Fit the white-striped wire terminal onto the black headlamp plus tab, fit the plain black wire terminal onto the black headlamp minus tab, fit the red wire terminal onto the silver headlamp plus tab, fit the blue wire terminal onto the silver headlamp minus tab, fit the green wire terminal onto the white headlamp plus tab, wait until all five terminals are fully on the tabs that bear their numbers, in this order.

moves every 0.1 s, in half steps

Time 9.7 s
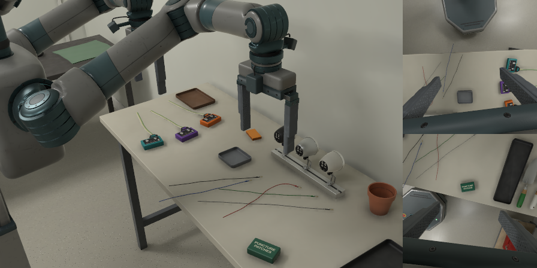C530 R528633471500600500561500421128e481578540 L450638565500600500439500579128e407582637

R497498501 L497498501
R496498500
R494498498500502500500
R493496496498504499500
R492496490498506499500
R491494487497508501500
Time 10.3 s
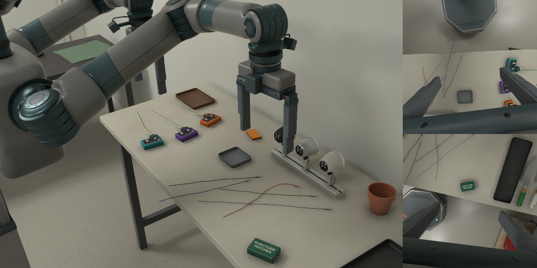C530 R528633470500600499560500420128e481578540 L450638565500600500439500579128e407582637

R489494481496512500500e509516497
R486494477494516501500e511522498
R484492473493520500500e514528497
R483490470493522500500e514528497
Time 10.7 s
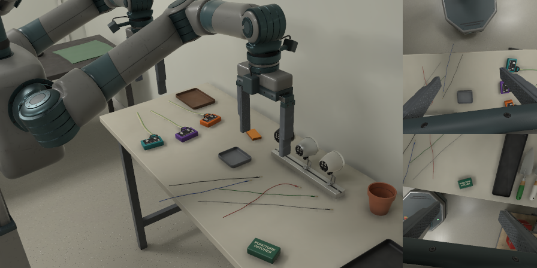C530 R526633467499600497553498415128e483581540 L450638565500600500439500579128e407582637

R479490465491524499500e515530495
R477488462489526498500e518536495
R475486460489530498500e518536495
R474484459487534499500e519540493
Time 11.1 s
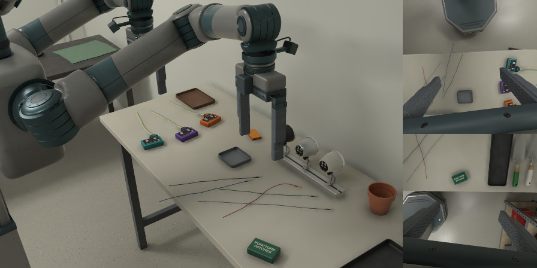C530 R523631461500600491540492409128e486585539 L450637565500600500439500579128e407582637

R470482457487536499500e519542493
R469480456485538497500e520546491
R466476457484540495500e520544487
R463474457483542494500e520550487
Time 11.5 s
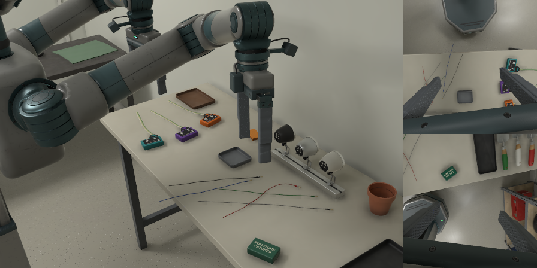C530 R519628453499599483519484403128e489592537 L450638565500600500439500579128e407582637

R462472459481544493500e519554489
R459470460479546491500e520560487
R460466462479548489500e520564487
R458464466475548487500e520568484
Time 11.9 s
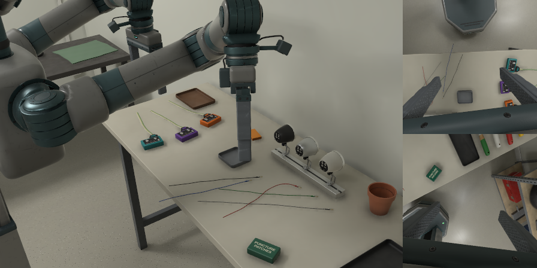C530 R514624447498597474496474403128e492600534 L450637565500600500439500579128e407582637

R458462469475550484500e519570481
R457460475473550483500e516572482
R456460479472550480500e516574479
R458458485472550477500e514574478
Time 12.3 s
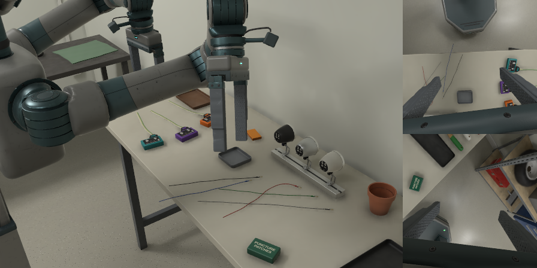C530 R507617442498591459463461416128e496611531 L450638565500600500439500579128e407582637

R459458490470548476500e515576469
R463454495467546474500e512580470
R465454499464540475500e511584464 L496500500
R472450503462532478500e510586462
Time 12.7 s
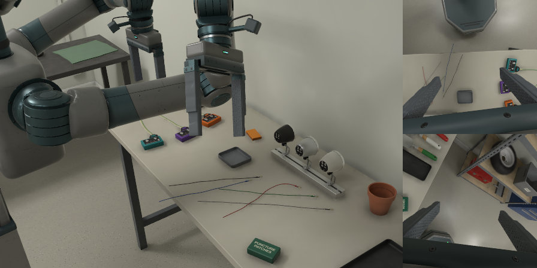C530 R501611440498584446439456434128e498624526 L450638565500600500439500579128e407582637

R478442508458520485500e510584454
R490436512452508497500e509584446
R500426514446496513500e508584439
R513418520441486533500e507580433
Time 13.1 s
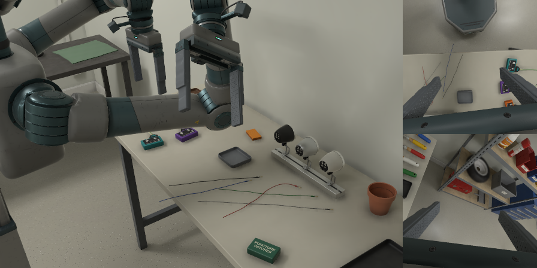C530 R499600442497565424430444455128e500637518 L450637565500600500439500579128e407582637

R525412531437478554500e506580423
R536410540436478573500e506572421
R544416550438480586500e504564419
R550426556442488594500e502556423
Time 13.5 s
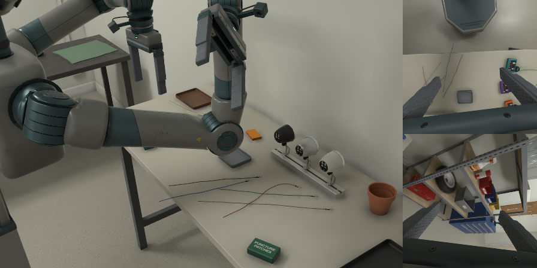C530 R505586448491530405461411475128e501649505 L450638565500600500439500579128e407582637

R555436562445494597500e500552422
R558448568447502601500e498546422
R563462576447510604500e496544421
R569476582447520604500e493542419
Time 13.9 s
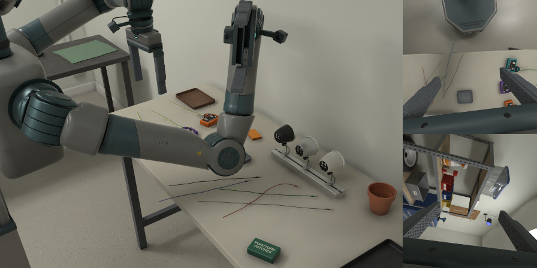C530 R514577459485491401517402506128e501657492 L450638565500600500439500579128e407582637

R572490587446528603500e491540418
R575506591446536603500e490536415
R578520593442546601500e489532414
R580534594440556597500e487526409
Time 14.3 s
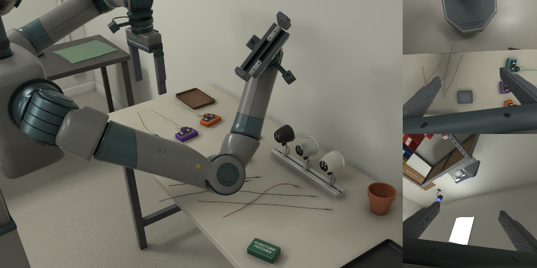C530 R527577474485452414571434525128e500663478 L450638565500600500439500579128e407582637

R580546597433564593500e487516401
R581556600425570583500e489504391
R575554598416568567500e492486383
R564546593412556548500e497466379
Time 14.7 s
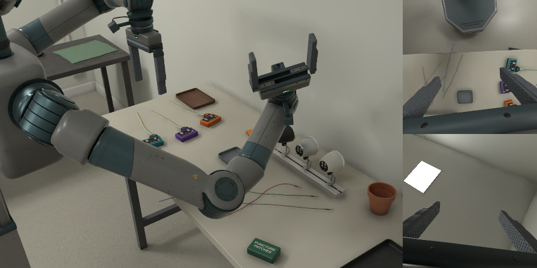C530 R541586491491415448598484508128e498665460 L450638565500600500439500579128e407582637

R550530585413540532500e499446380
R536518578416522520500e501430384
R525510573418508514500e499422390
R519512570419496515500e493412389
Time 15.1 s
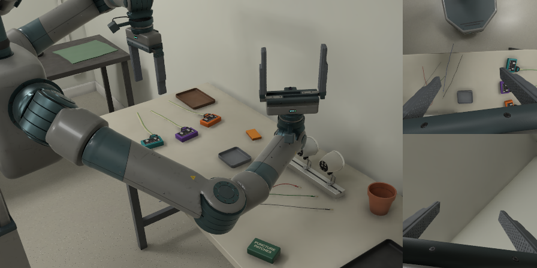C530 R548591505499400495600499495128e498655440 L450638565500600500439500579128e407582637

R524522570416492520500e488406393
R531538574414492526500e484408402
R538550581416496531500e482418417
R541556588422500533500e486436441
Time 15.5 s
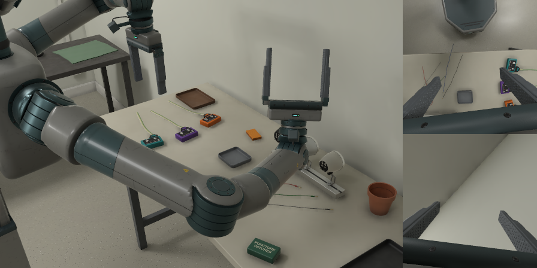C530 R553597517511409541599510497128e495640423 L450638565500600500439500579128e407582637

R540556593430504531500e488452459
R537554595437504528500
R532552594442504527500
R528550589446504525500
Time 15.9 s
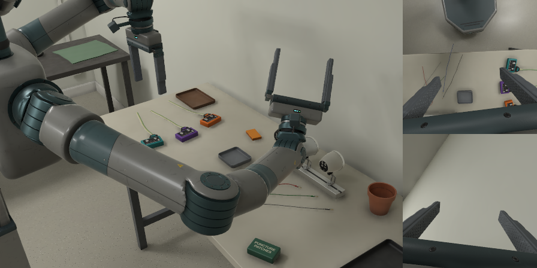C530 R561608532525434570596524488128e494633417 L450638565500600500439500579128e407582637

R521552585447504523500
R517554577448504521500
R511556569448504521500
R507558559448504519500
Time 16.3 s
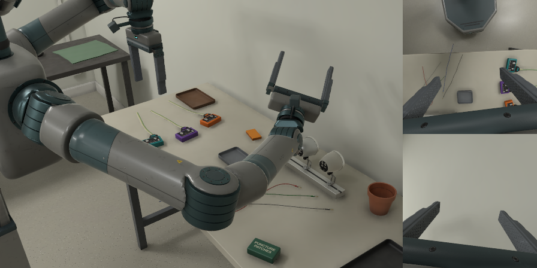C530 R564618545534461585592531477128e495630417 L450638565500600500439500579128e407582637

R504560550448504519500
R501564539449504517500
R496566528450506518500
R493568519451506516500
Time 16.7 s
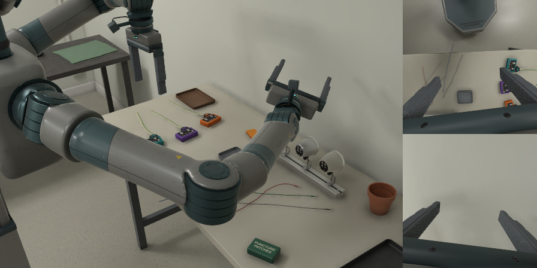C530 R566627552538486591589532467128e495627418 L450638565500600500439500579128e407582637

R489570510451506516500
R486566500451506514500
R484564492451506514500
R482560484452506512500
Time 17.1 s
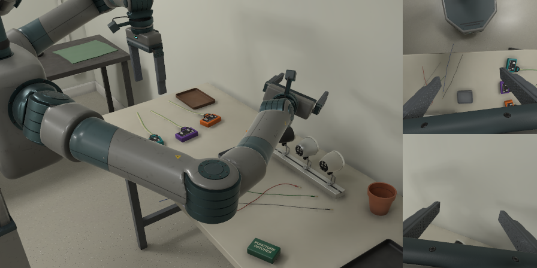C530 R565640553542519589584528454128e496626418 L450638565500600500439500579128e407582637

R480558475455506511500
R480556468455506511500
R481550464455506511500
R482546458456508512500
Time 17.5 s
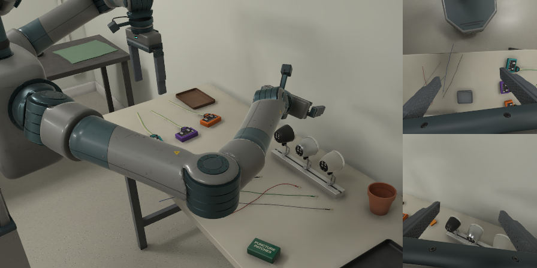C530 R562650548543543579581520445128e496623418 L450638565500600500439500579128e407582637

R483544453457508511500
R483542449459508512500
R487538446459508512500
R490534446461510513500
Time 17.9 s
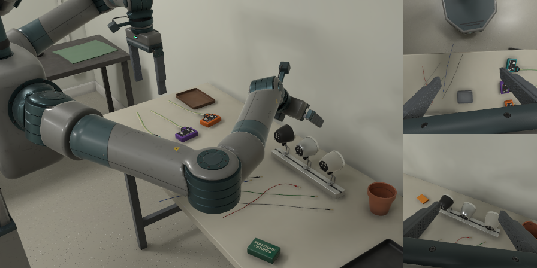C530 R560658540543563564577511438128e497621419 L450638565500600500439500579128e407582637

R492532445463512514500e511502519
R495528445464512515500e514500523
R496528447468512517500
R496524450468512520500
